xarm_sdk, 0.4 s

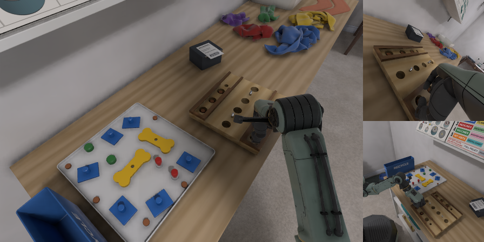R 473 -316 56, 1 0 -100, 52 -86 1, 12, tips 22 34 129, 23 78 131, 8 53 90, -13 49 79. Base. Camera 362 101 573, 47 -42 -78, -69 -72 -3
arm.set_servo_cartesian([473.2, -316.3, 56.1, 179.7, -0.2, 31.0])
arm.set_gripper_position(90)
arm.move_thumb(22.1, 34.1, 129.0)
arm.move_index(23.4, 78.1, 130.8)
arm.move_middle(7.9, 52.7, 89.7)
arm.move_ring(-13.3, 48.5, 79.4)
base.move(0.0, 0.0, 0.0)

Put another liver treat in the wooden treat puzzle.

arm.set_servo_cartesian([540.0, -280.0, 80.8, 180.1, -0.1, 44.1])
arm.set_gripper_position(91)
arm.move_thumb(22.2, 33.7, 129.4)
arm.move_index(23.4, 78.0, 130.7)
arm.move_middle(7.9, 52.8, 89.9)
arm.move_ring(-13.3, 48.5, 79.5)
base.move(0.2, 0.0, 0.0)
